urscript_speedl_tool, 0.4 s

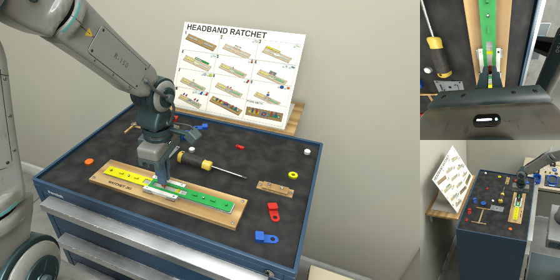R -111 487 546, 1 100 1, -34 1 -94, 7. Base. Camera 538, 0 57 82, 100 0 0

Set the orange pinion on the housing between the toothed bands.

speedl(in_tool([0.001, 0.000, 0.008, 0.00, 0.00, 0.00]), a=5)
rq_move(255)
set_base([0.000, 0.000, 0.000])
